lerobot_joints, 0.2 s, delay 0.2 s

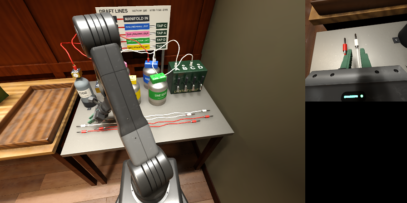R joints -28 46 98 80 44 50, 404 345 65, -3 75 -66, 100 5 1, 21. Torso joints 403. Base. Head -2 45. Camera -87 -2 697, 71 -3 -71, -4 -100 0
{"j1.pos": -28.4, "j2.pos": 45.5, "j3.pos": 98.4, "j4.pos": 80.1, "j5.pos": 43.5, "j6.pos": 49.7, "grip.pos": 19, "t1.pos": 403.1, "forward.pos": 0.0, "left.pos": 0.0, "turn_left.pos": 0.0, "pan.pos": -2.5, "tilt.pos": 45.0}

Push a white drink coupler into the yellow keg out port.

{"j1.pos": -29.8, "j2.pos": 48.1, "j3.pos": 97.3, "j4.pos": 83.7, "j5.pos": 42.9, "j6.pos": 47.4, "grip.pos": 19, "t1.pos": 403.1, "forward.pos": 0.0, "left.pos": 0.1, "turn_left.pos": 0.0, "pan.pos": -2.4, "tilt.pos": 45.0}
